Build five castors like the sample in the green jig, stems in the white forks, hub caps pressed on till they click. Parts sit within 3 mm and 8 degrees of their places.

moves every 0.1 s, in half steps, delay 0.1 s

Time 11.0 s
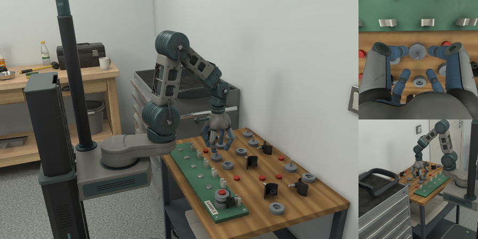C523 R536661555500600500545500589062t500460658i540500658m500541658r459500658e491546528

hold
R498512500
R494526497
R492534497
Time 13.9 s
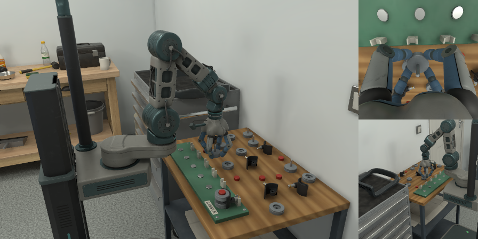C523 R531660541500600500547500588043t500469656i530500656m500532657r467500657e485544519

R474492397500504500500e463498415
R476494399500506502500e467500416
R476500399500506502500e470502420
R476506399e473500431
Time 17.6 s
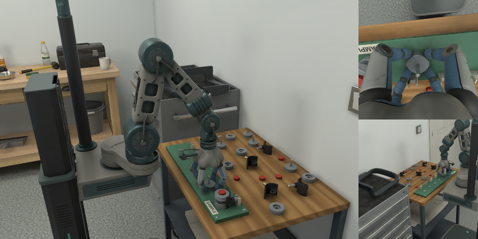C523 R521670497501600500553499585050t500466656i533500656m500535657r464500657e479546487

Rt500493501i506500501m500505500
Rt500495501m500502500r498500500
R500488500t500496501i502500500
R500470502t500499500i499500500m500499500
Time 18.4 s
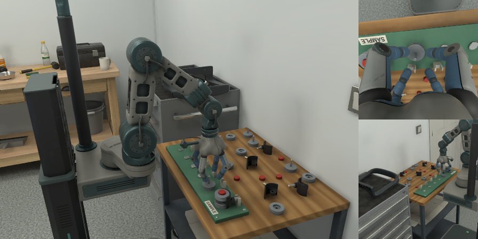C523 R522659499502600500553499585055t500462656i535500656m500536656r463500656e471545484

R557462584m500508502r493500502
R562480589
R564494593
R564502593
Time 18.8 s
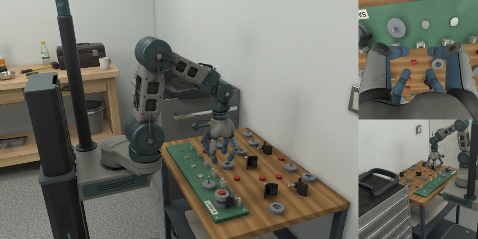C523 R535650517501600500553499585061t500460657i539500657m500540657r460500657e477545490

R562506593500500500500
R562506591
R564506593
R564506593
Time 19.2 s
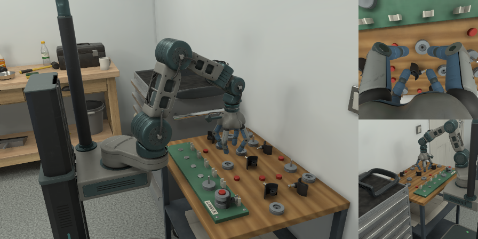C523 R548651537500600500553500585061t500460657i540500657m500540657r460500657e492549504

R564506592
R562504591500500500500
R562504591
R562506593
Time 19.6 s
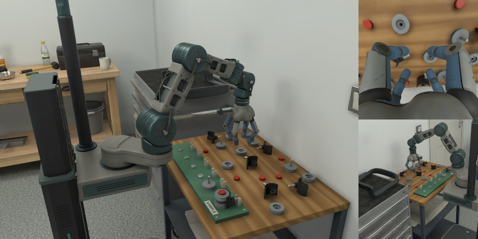C523 R562652556499600500553501585061t500460657i540500657m500540657r460500657e506555519

R562508591
R562510591
R560516589
R558524582
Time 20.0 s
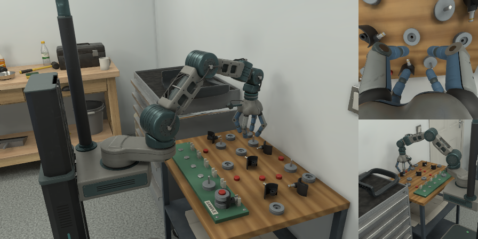C523 R574653573499600500553501585061t500460657i540500657m500540657r460500657e517565535

R544528564
R526530539
R514524516
R505512505
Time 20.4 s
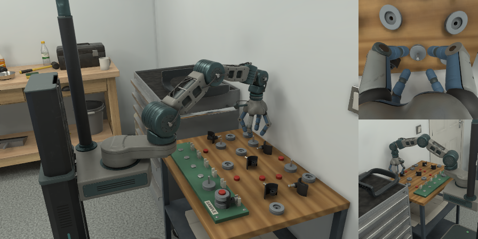C523 R583660587499600500553501585061t500460657i540500657m500540657r460500657e525577548

hold
hold
hold
R500516498
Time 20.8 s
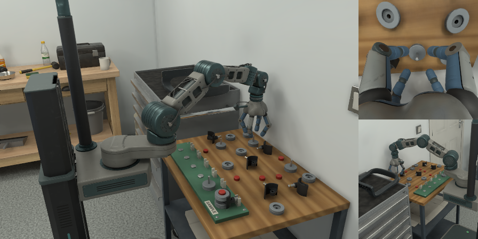C523 R583660588500600500553500585061t500460657i540500657m500540657r460500657e526578548

R499532496
R499544496
R498544498
R498542500
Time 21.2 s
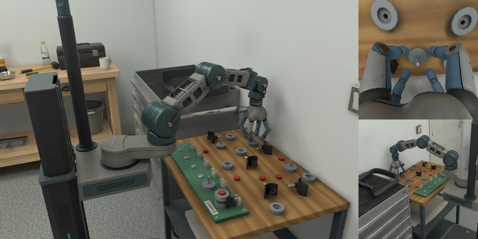C523 R583667587500600500553500585061t500460657i540500657m500540657r460500657e526579549

R500534500e506520499
R500520500
hold
hold
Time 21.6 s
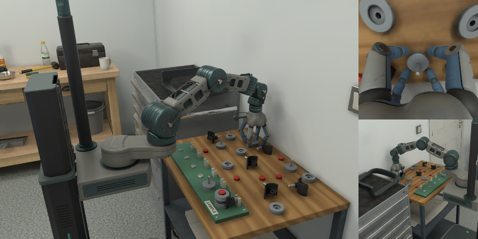C523 R583673587500600500553500585061t500460657i540500657m500540657r460500657e527583549

R500500500
hold
Rt500505500i495500500m500495500r505500500
hold
Rt500505500m500495500
Rt500505500i495500500m500495500r505500500
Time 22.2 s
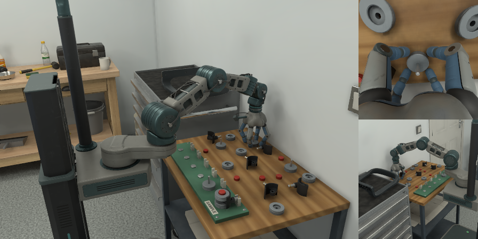C523 R583673587500600500553500585055t500463657i537500657m500537657r463500657e527583549

Rt500501500i499500500m500499500r501500500
Rt500507498i489500497m500489497r511500497
Rt500513495i480500492m500479492r520500492
Rt500517493i475500489m500475489r525500489
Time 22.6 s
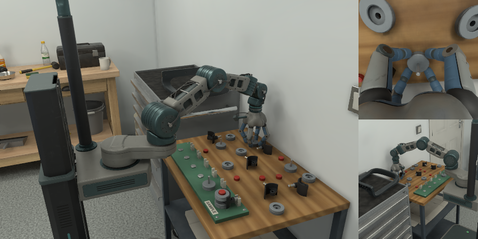C523 R583673587500600500553500585046t500468657i532500657m500533657r467500657e527583549

R500490500t500514494i479500490m500478490r522500490
R498472498t500513495i481500492m500480491r520500492
R486458486t500512496m500480492
R469454467i482500493m500481492r519500492
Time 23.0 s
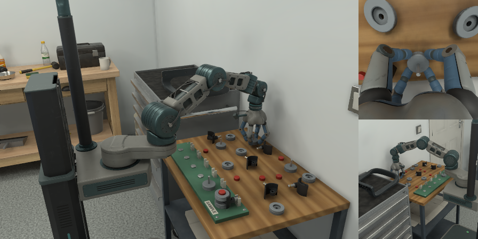C523 R583671587500600500553500585044t500469656i531500656m500532657r468500657e527582548

R450458445
R435466429t500511496r519500493
R424476421i483500493r518500493
R420482418m500482493
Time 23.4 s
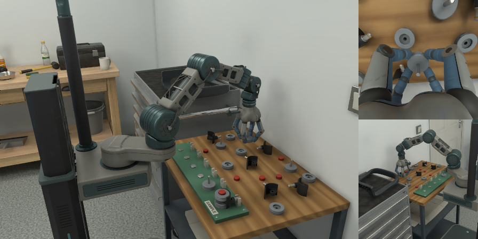C523 R571662575501600500553499585044t500469657i531500656m500532657r468500657e519569538

R420486416
R420488416
R420490416
R420490416
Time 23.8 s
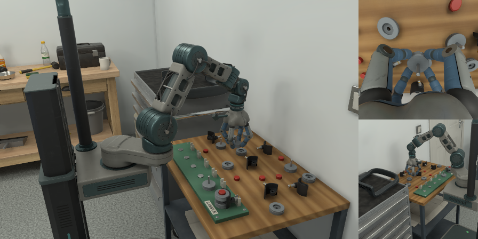C523 R557659559501600500553499585044t500469657i531500656m500532657r468500657e506557523

R420488416
R420488416
R420490416
R420492416500498502500
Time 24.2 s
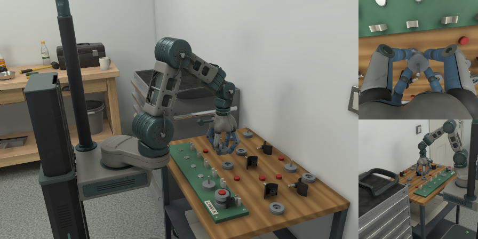C523 R538657540501600500553499585044t500469657i531500656m500532657r468500657e492549508

R420498416
R422506418
R431520428e450498447
R447538443e475506466
